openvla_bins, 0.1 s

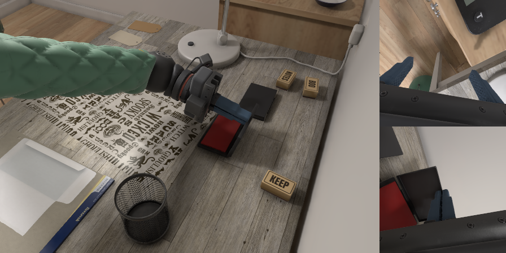R 110 -20 610, 87 47 -16, 18 -60 -78, 2. L 67 -549 1029, 1 68 73, 31 69 -65, 110. Camera 510, -1 -69 -73

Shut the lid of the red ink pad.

126 128 128 125 133 124 0 128 128 128 128 128 128 255
